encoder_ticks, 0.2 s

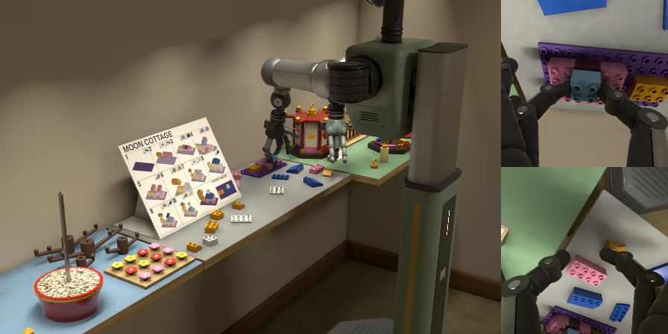R joints 96 57 -116 133 -72 -11 37, 360 -254 847, 0 1 -100, -60 80 1, 33, tips 0 -26 145, 23 103 129, 0 25 147, -23 102 129. L joints 88 -17 -110 54 -67 0 71, 577 -154 833, 18 -6 -98, 3 100 -5, 24, tips 0 22 144, 23 -78 145, 0 -20 146, -23 -82 144. Torso joints 724. Base. Camera -749 1889 1603, 54 -78 -32, -82 -57 0
3143,2693,728,3563,1229,1918,2468,33,0,-26,145,23,103,129,0,25,147,-23,102,129,3046,1860,802,2663,1286,2051,2860,24,0,22,144,23,-78,145,0,-20,146,-23,-82,144,724,0,0,2048

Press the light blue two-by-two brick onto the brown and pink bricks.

3143,2693,728,3562,1230,1918,2467,33,0,-26,145,23,102,129,0,25,146,-23,102,130,3037,1857,796,2654,1293,2048,2856,10,0,-9,128,23,-78,145,0,26,116,-23,-82,143,724,0,0,2048
